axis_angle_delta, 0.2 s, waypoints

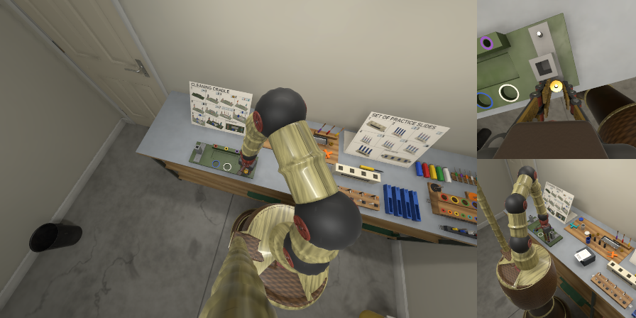R 354 265 54, 0 0 -100, -21 -98 0, 25. Base. Camera 31 214 1015, 37 12 -92, 31 -95 0

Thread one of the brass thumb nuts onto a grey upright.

position: 0.0 0.0 -0.1; rotation: 0.00 0.00 -1.00 18.0; gripper: 4.0
base: 0.0 0.0 0.0
